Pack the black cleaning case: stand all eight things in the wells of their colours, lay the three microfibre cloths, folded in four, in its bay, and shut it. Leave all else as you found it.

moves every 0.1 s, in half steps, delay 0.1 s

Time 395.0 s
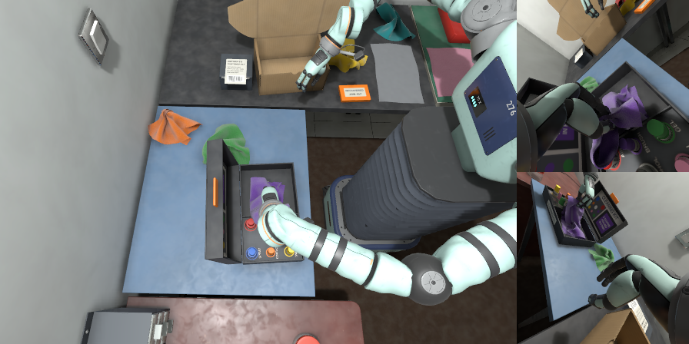C567 R541679395493600495418492443026t513520604i517559605m503558605e609631468 L509693302500600500521500402000t512476603i517465603m503465604e578641251

L500480514501496501500
L499472524501492501500
L499464530503490500500
L498458534504488501500
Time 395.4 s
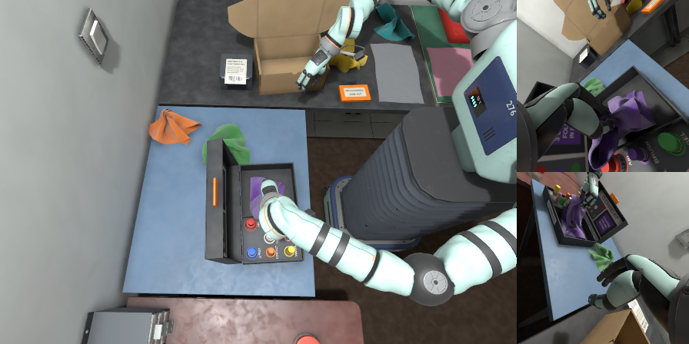C567 R541679395493600495418492443026t513520604i517559605m503558605e609631468 L508688306500600501526501403000t512476603i517465603m503465604e577639251

L498456534504488501500e489470509
L498458534503490500500
L498458534503490500500
L498458534503490500500
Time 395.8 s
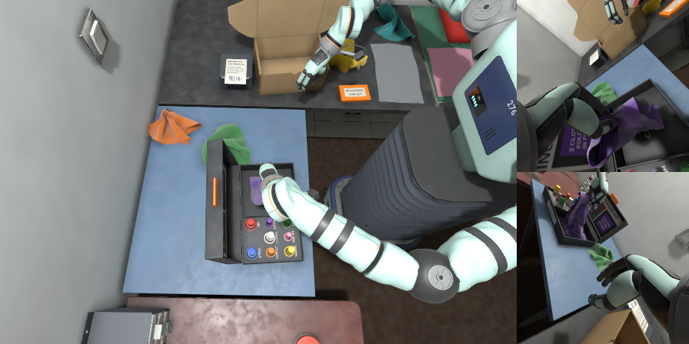C567 R541679395493600495418492443026t513520604i517559605m503558605e609631468 L507678314499600503534503406000t512476603i517465603m503465604e576633252

L501456534501490501500
L504456537501492501500
L505456535501494501500
L505458535501494501500
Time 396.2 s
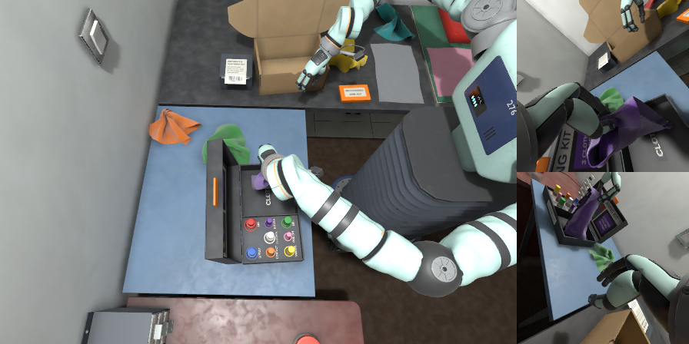C567 R541679395493600495418492443026t513520604i517559605m503558605e609631468 L507669321499600504540504408000t512476603i517465603m503465604e574627255

L504458534500494500500
L504458534500494500500
L505460535500494500500
L506462537500494500500
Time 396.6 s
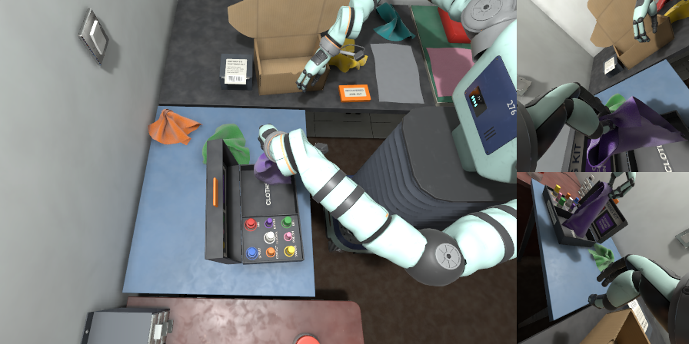C567 R541679395493600495418492443026t513520604i517559605m503558605e609631468 L507658331498600504544504411000t512476603i517465603m503465604e572621259

L507472539501494501500
L507484545501496501500
L510494551500498500500
L508500552500498500500e491486544
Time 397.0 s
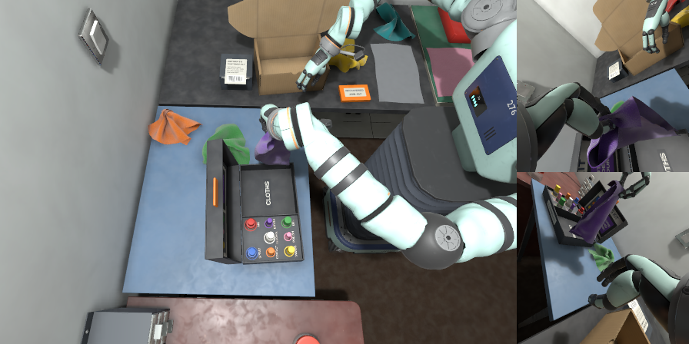C567 R541679395493600495418492443026t513520604i517559605m503558605e609631468 L508653341498600504548505412000t512476603i517465603m503465604e570617265

L508502555500496500500
L510504554
L510508548501498501500
L508512541
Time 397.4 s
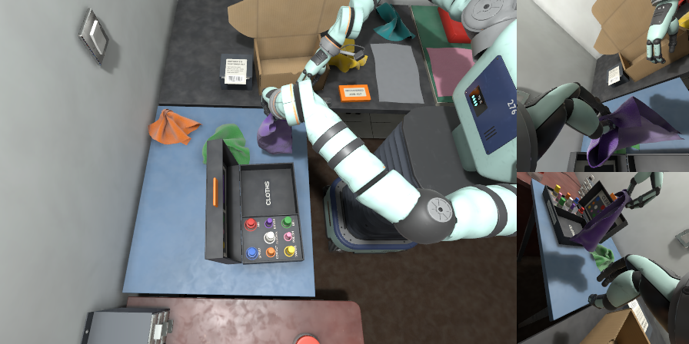C567 R541679396493600495418492443026t513520604i517559605m503558605e609631468 L509653353498600504549504413000t512476603i517465603m503465604e568615274

L508518532
L505526524
L503530517
L503530514
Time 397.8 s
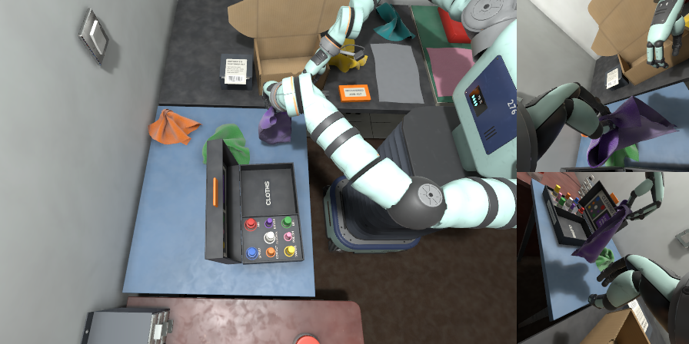C567 R541679396493600495418492443026t513520604i517559605m503558605e609631468 L510657360498600504550504413000t512476603i517465603m503465604e568617281

L503530511
L503530508
L503528497501502501500
L504524487501504501500
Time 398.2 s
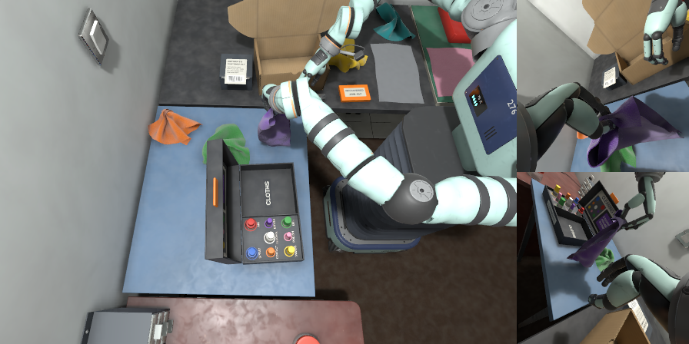C567 R541679396493600495418492443026t513520604i517559605m503558605e609631468 L510665363498600504549505413000t512476603i517465603m503465604e568621284

L504520476501506501500
L504516470501508501500
L504516467501508501500
L505518466503508500500
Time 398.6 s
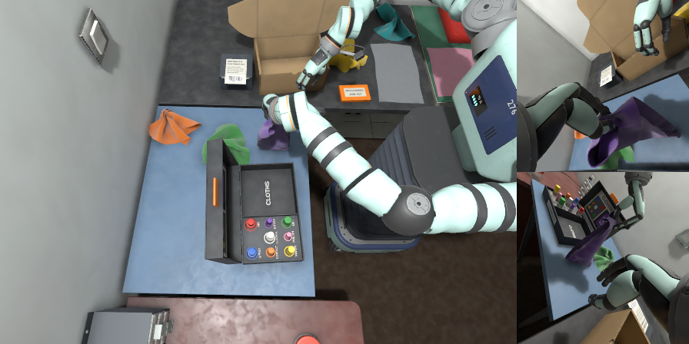C567 R541679395493600495418492443026t513520604i517559605m503558605e609631468 L510668359497600505546506411000t512476603i517465603m503465604e568625279

L504520467503508500500
L502522469501508501500
L504524470501508501500
L505528472503508500500
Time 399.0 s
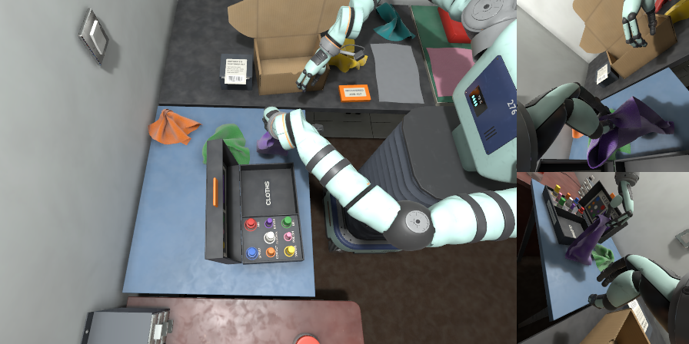C567 R541679395493600495418492443026t513520604i517559605m503558605e609631468 L510673351497600507539508408000t512476603i517465603m503465604e569629273

L502530472504508501500
L501532473504508501500
L502532472504508501500
L502530472504508501500
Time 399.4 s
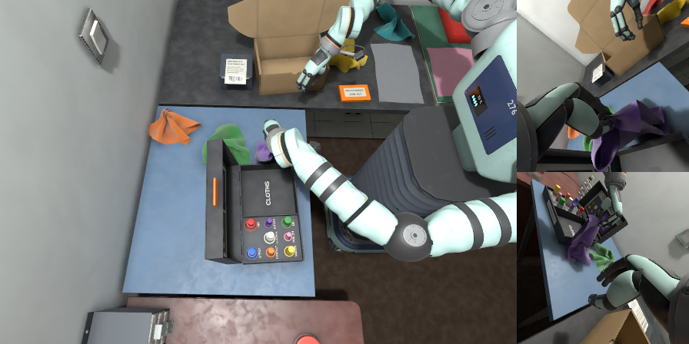C567 R541679395493600495418492443026t513520604i517559605m503558605e609631468 L510680346496599510533511406000t512476603i517465603m504466603e571635269

L504530473504508501500e505518489
L502530474504508501500
L501530473503506500500
L501526473501504501500
